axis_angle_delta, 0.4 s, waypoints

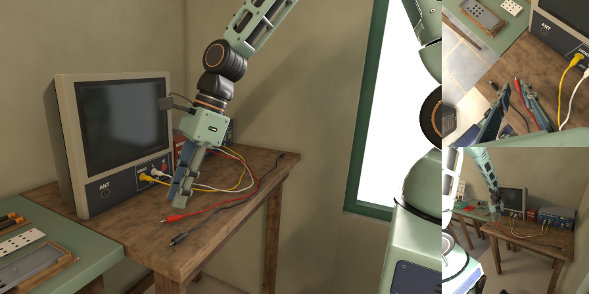R 468 144 64, 19 33 -92, 87 -49 0, 28. Camera 106 510 318, 55 -78 -29, -82 -57 0

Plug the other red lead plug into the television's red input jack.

position: 0.5 0.0 -4.2; rotation: 0.00 0.01 1.00 2.0
